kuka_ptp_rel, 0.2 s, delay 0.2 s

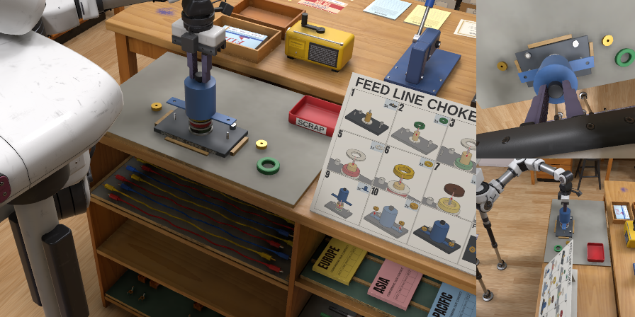R joints -62 110 83 96 70 94 -42, 738 98 179, 0 -1 -100, 10 -99 1, 23. Torso joints 476. Base. Camera -223 -704 929, 64 46 -62, 59 -80 2

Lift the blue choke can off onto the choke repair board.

PTP_REL {A1 0.24, A2 0.14, A3 0.27, A4 -5.39, A5 0.57, A6 1.79, A7 4.87}
GRIP(10.5)
